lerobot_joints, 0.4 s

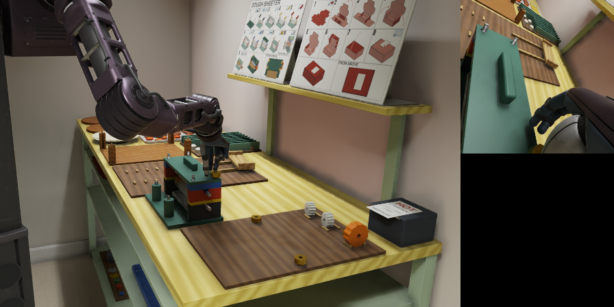R joints -12 44 -10 111 45 -51 -11, 377 -234 143, 0 0 -100, 87 50 0, 34, tips 14 17 105, 20 64 105, 5 63 105, -8 34 56, -18 33 50. Torso joints 931. Base. Camera -362 -1057 486, 68 69 -26, 72 -70 3
{"j1.pos": -11.6, "j2.pos": 43.6, "j3.pos": -10.2, "j4.pos": 111.2, "j5.pos": 45.5, "j6.pos": -51.2, "j7.pos": -10.7, "grip.pos": 43, "thumb_x.pos": 13.6, "thumb_y.pos": 16.5, "thumb_z.pos": 104.5, "index_x.pos": 19.7, "index_y.pos": 63.7, "index_z.pos": 105.3, "middle_x.pos": 5.2, "middle_y.pos": 63.3, "middle_z.pos": 104.8, "ring_x.pos": -8.0, "ring_y.pos": 33.6, "ring_z.pos": 55.8, "little_x.pos": -17.8, "little_y.pos": 32.6, "little_z.pos": 49.9, "t1.pos": 930.7, "forward.pos": 0.0, "left.pos": 0.0, "turn_left.pos": 0.0}

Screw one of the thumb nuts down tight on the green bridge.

{"j1.pos": -11.7, "j2.pos": 45.6, "j3.pos": -9.8, "j4.pos": 108.0, "j5.pos": 49.6, "j6.pos": -48.6, "j7.pos": -13.9, "grip.pos": 44, "thumb_x.pos": 13.0, "thumb_y.pos": 15.9, "thumb_z.pos": 104.6, "index_x.pos": 19.7, "index_y.pos": 63.4, "index_z.pos": 105.3, "middle_x.pos": 5.1, "middle_y.pos": 63.3, "middle_z.pos": 104.8, "ring_x.pos": -8.1, "ring_y.pos": 33.5, "ring_z.pos": 55.8, "little_x.pos": -17.5, "little_y.pos": 32.7, "little_z.pos": 49.2, "t1.pos": 930.7, "forward.pos": 0.0, "left.pos": 0.0, "turn_left.pos": 0.0}
